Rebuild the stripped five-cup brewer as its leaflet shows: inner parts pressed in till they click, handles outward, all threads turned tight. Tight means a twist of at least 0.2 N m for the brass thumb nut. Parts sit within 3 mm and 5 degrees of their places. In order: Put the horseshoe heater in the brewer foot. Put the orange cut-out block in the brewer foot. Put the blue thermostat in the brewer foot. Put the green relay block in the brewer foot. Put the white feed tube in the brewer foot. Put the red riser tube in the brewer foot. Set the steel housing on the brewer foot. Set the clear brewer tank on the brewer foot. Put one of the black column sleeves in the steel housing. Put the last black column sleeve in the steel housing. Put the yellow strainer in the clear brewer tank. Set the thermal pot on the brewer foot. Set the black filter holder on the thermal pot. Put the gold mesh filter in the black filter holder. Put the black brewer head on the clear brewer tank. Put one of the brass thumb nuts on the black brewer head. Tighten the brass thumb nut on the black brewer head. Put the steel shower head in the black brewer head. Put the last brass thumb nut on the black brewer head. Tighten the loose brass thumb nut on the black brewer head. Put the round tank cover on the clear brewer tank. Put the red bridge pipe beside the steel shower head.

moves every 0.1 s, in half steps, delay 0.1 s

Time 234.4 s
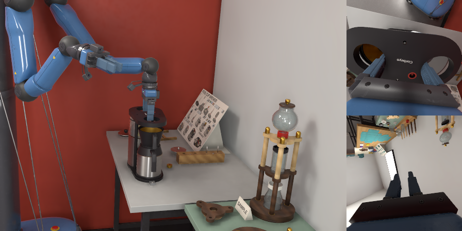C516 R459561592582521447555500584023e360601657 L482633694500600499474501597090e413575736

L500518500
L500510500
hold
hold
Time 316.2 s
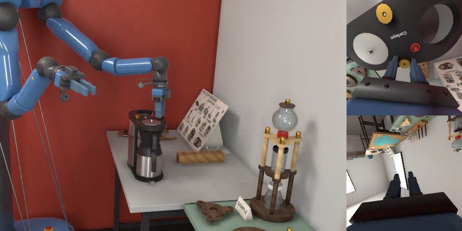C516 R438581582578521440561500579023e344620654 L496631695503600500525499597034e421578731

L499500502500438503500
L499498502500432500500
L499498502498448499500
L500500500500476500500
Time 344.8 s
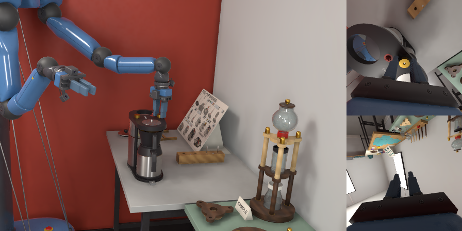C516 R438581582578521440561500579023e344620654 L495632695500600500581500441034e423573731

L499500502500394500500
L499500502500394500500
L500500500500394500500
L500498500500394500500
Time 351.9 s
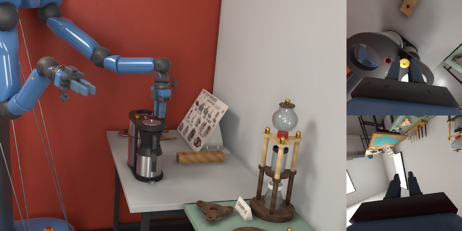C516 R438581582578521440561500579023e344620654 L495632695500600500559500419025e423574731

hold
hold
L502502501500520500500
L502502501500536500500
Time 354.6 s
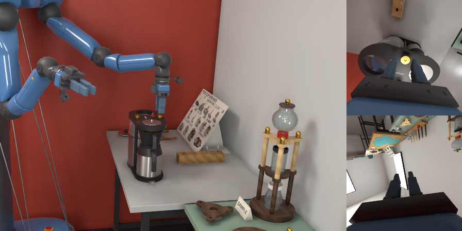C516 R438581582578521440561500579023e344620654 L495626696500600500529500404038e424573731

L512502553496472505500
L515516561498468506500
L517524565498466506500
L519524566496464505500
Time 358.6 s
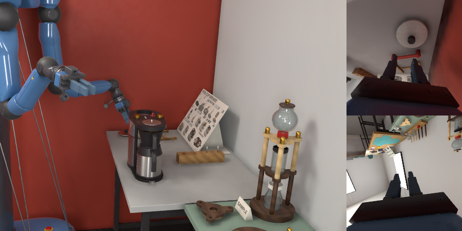C516 R438581582578521440561500579023e344620654 L451678811548588494513500599038e359620770

L472524516501480496500
L482516509501488498500
L493506505
hold
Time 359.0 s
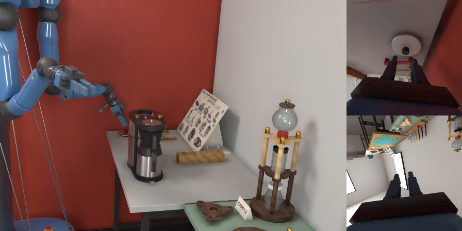C516 R438581582578521440561500579023e344620654 L446682814550586501499500600038e353620767

hold
L500500500
hold
L500506500
L502512501
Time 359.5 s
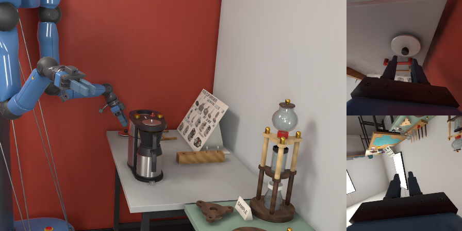C516 R438581582578521440561500579023e344620654 L446682815550586501499500600038e353620767

L503520500
L503528500
L503532500
L503528500
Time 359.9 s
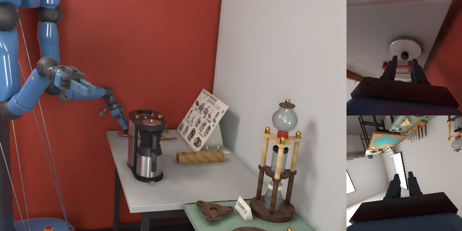C516 R438581582578521440561500579023e344620654 L446688815550586501499500600038e354620767

L502520501
L500514500
L498508499499500502500
hold
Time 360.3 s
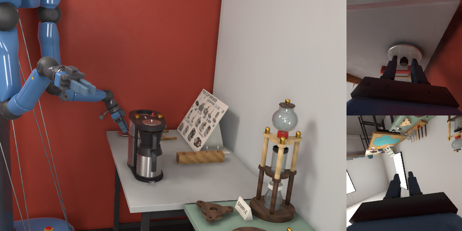C516 R438581582578521440561500579023e344620654 L447692815550586501499500600038e355620768

hold
L500500500500500500462
hold
hold
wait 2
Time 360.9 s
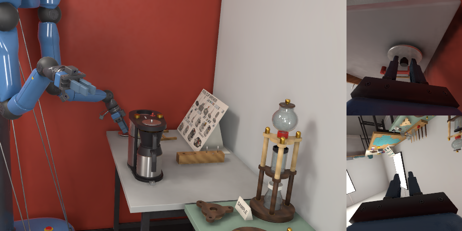C516 R438581582578521440561500579023e344620654 L447692815550587500499500600025e356620769

hold
hold
hold
L500488497
L501476496
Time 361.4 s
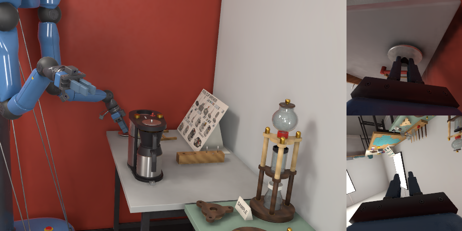C516 R438581582578521440561500579023e344620654 L447692815550587500499500600020e356620769

L503458487500502500500
L506438477500504500500
L511420468500504500500
L513410459500506500500
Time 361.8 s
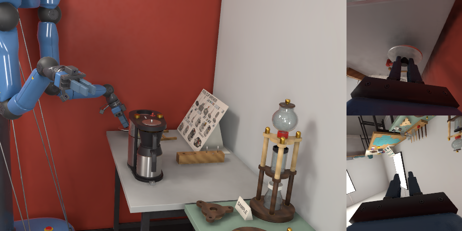C516 R438581582578521440561500579023e344620654 L448683812550587500501500600020e353620767

L513406454500506500500
L516406454498506499500
L516406454498506499500
L516406454500506500500
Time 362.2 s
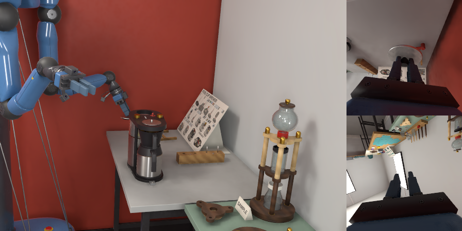C516 R438581582578521440561500579023e344620654 L450663802550587498505500600020e351620766

L516406454500506500500
L515406453500506500500
L516410451498506499500
L518416448498506499500
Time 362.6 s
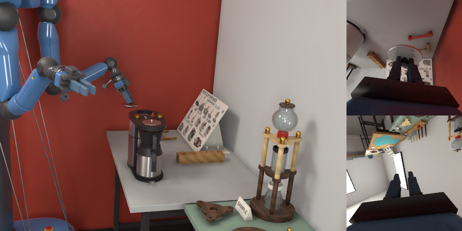C516 R438581582578521440561500579023e344620654 L454639790550587496509499600020e355620767

L519432438500506500500
L523450426500508500500
L528472414
L531486404500506500500
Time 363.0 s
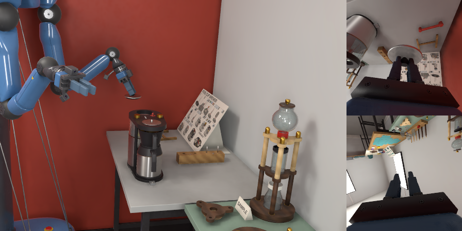C516 R438581582578521440561500579023e344620654 L458626776550587494514499599020e363620768

L532494400500508500500
L532494400498506499500
L532496400497506500500
L533496398498506499500
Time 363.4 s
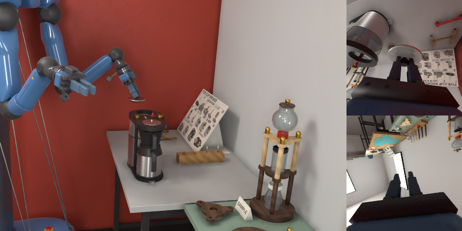C516 R438581582578521440561500579023e344620654 L465625754549587492518499598020e369619765

L532496400500506500500
L530496401500506500500
L530496401498506499500
L528498404498506499500
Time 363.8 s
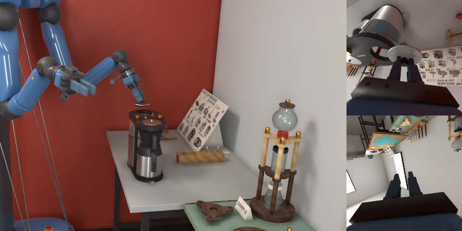C516 R438581582578521440561500579023e344620654 L472624731549587490522499597020e378616758

L524500419500506500500
L518502440
L512504466
L505506484498502499500
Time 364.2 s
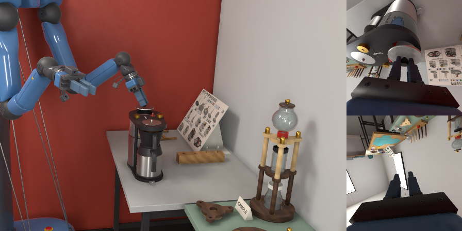C516 R438581582578521440561500579023e344620654 L477625715549587488525499597020e385613751

hold
hold
L500498500
hold
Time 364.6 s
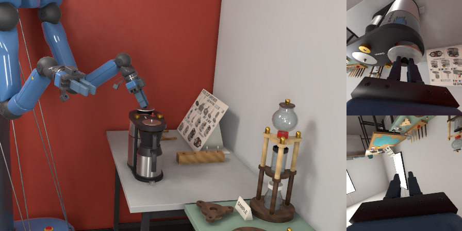C516 R438581582578521440561500579023e344620654 L478625714549586487526499597020e385613751

hold
hold
L499502502
L499506502499500502500
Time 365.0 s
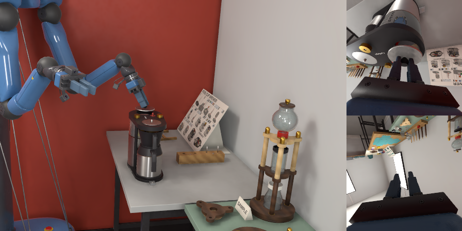C516 R438581582578521440561500579023e344620654 L478625714549586487526499597020e385613751

L499510502
L499514502
L499516502
L500514500
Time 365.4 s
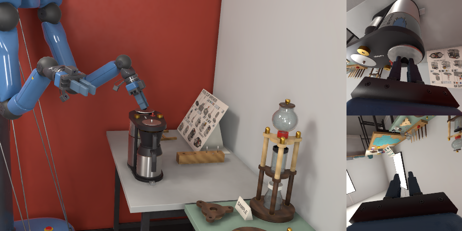C516 R438581582578521440561500579023e344620654 L478628714548587487526500597020e384613751

L500510500
L500508500
hold
hold
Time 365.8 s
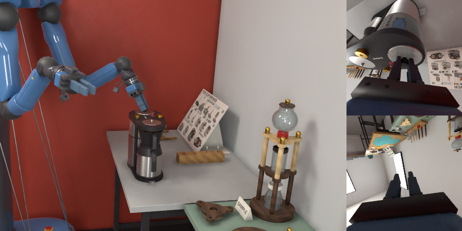C516 R438581582578521440561500579023e344620654 L478630714548587487526500597020e384613752

hold
L500504500502500501510
L499504502502500501509
hold
hold
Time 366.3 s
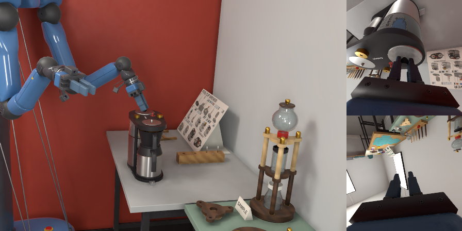C516 R438581582578521440561500579023e344620654 L478630714548587487526500597024e384613751

L500502500
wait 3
L500492500
L500482500500502500497
L500470503
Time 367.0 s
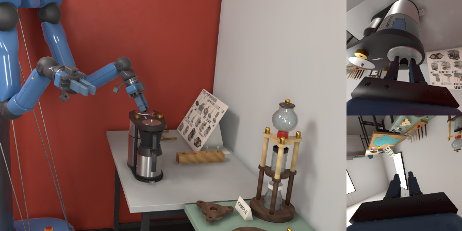C516 R438581582578521440561500579023e344620654 L478630714548587488526500597029e384613751

L500462510499502502500
L497466526500506503500
L493482543502510507500
L493504563502514510500
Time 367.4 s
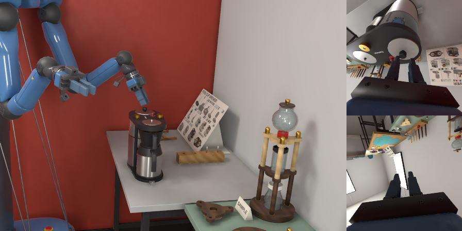C516 R438581582578521440561500579023e344620654 L477623717547587486529500596026e386612752

L493522582504520511500
L490534592504522511500
L488538595506522512500
L489540597507522511500
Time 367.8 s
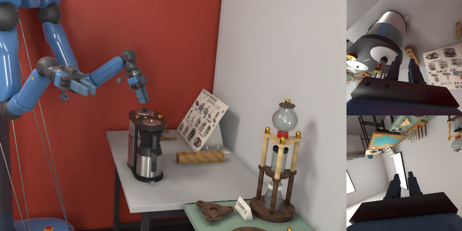C516 R438581582578521440561500579023e344620654 L476627734538591482542500591026e386613759

L491538595507524511500
L491538595507524511500
L489538597510522510500
L489538597510522510500
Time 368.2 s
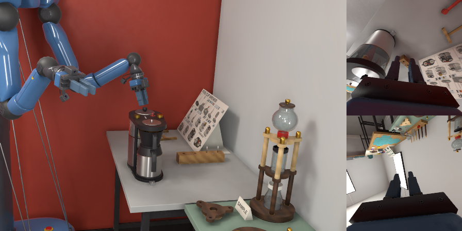C516 R438581582578521440561500579023e344620654 L474635755526595481558500582026e386614766

L491540595510522510500
L490546589510522510500
L491554585511522509500
L493564576509524508500
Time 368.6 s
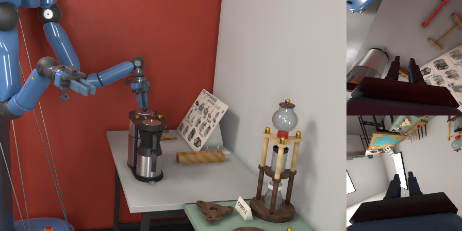C516 R438581582578521440561500579023e344620654 L471645776516597484571500571026e387613772

L493574569509524508500
L492580565512522507500
L493582563512522507500
L494582562513522506500
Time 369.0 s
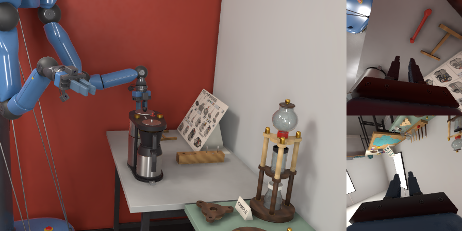C516 R438581582578521440561500579023e344620654 L470661792507599489582501557026e389612776

L495580560512522504500
L495572555512520504500
L495562547510518503500
L498544534507512501500
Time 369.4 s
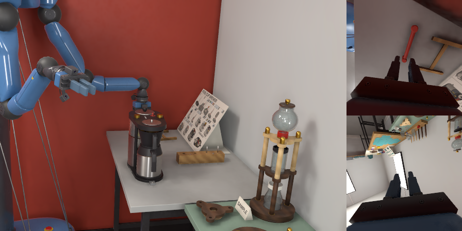C516 R438581582578521440561500579023e344620654 L468679805501600496590500543026e393609780

L499526520504508501500
L500510510
hold
hold
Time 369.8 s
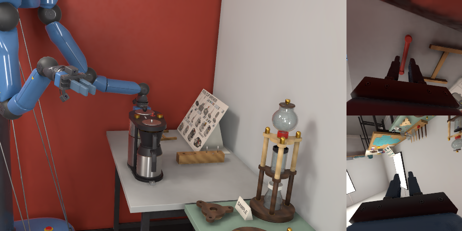C516 R438581582578521440561500579023e344620654 L468686810500600500593500536026e396607783

L498500499
hold
L500504500
L501510498
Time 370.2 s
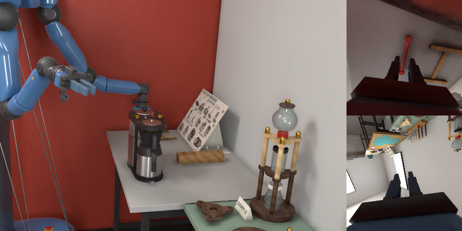C516 R438581582578521440561500579023e344620654 L468686810500600500593500536026e396608783

L501518498
L500524500
L500526500503500500500
L500524500
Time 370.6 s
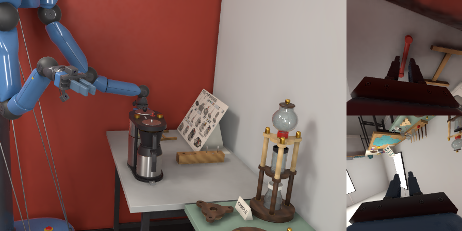C516 R438581582578521440561500579023e344620654 L468690810500600500593500536026e397607783

L500518500
L500510500
L500504500
L498502499
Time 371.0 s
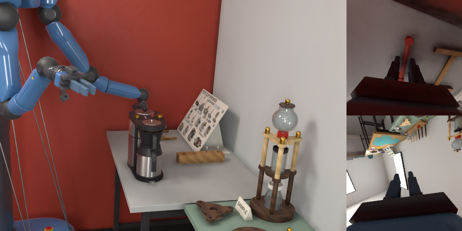C516 R438581582578521440561500579023e344620654 L468694810500600501593500536026e399606783

hold
L500500500500500500474
hold
hold
hold
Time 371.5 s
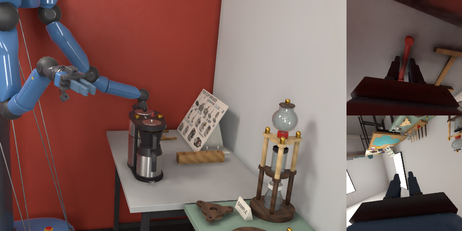C516 R438581582578521440561500579023e344620654 L468694810500600501593500536026e399606783

hold
hold
hold
hold
L501490498
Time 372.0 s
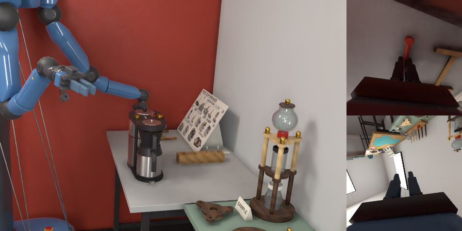C516 R438581582578521440561500579023e344620654 L468694810500600501593500536011e399606783

L504478495
L512460489500502500500
L523442480500504500500
L534428471500504500500
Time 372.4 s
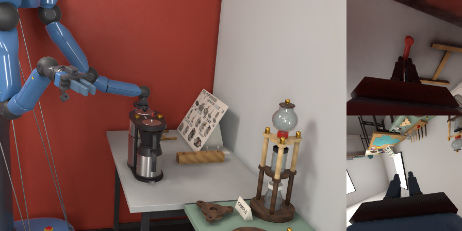C516 R438581582578521440561500579023e344620654 L470688808500600501594499535011e398606782

L542418467500504500500
L546414462499506502500
L547416461499508502500
L547416461500506500500
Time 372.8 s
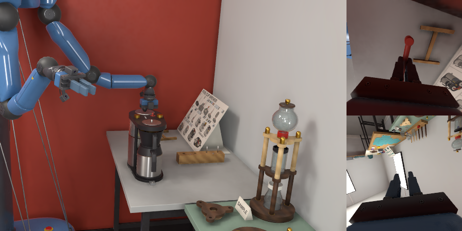C516 R438581582578521440561500579023e344620654 L480670800500600501595500531011e401605780

L546416462500506500500
L546414462500506500500
L547414461498506499500
L547414461498506499500
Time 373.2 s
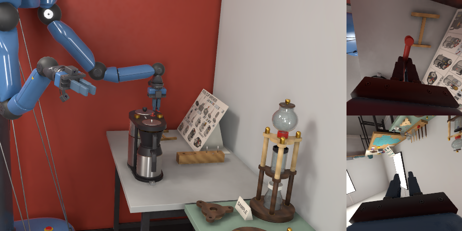C516 R438581582578521440561500579023e344620654 L490651792501600501596499527011e410599777

L548416462499506502500
L547416461499506502500
L543420460500506500500
L531432448500508500500
